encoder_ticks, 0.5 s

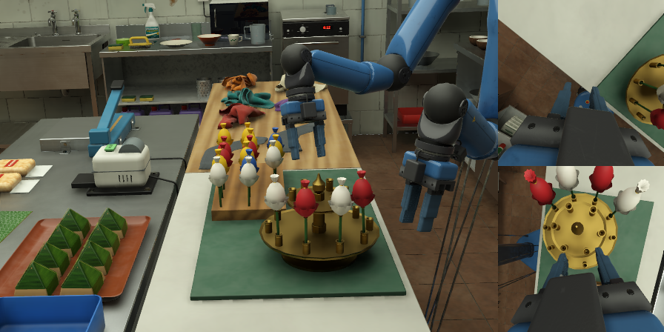R joints -34 34 76 22 -102 -69, 512 168 244, -9 37 -92, 95 32 3, 54. L joints 52 1 122 6 -110 -19, 333 502 218, 21 12 -97, 50 -87 0, 38. Torso joints 842. Base. Camera 605 1625 738, 3 -94 -34, -100 -2 -4
1665,2434,2918,2293,892,1261,54,2635,2060,3432,2112,802,1829,38,842,0,0,2048

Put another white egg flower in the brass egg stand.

1794,2455,2848,2280,932,1253,54,2636,2060,3433,2112,802,1829,38,842,0,0,2048
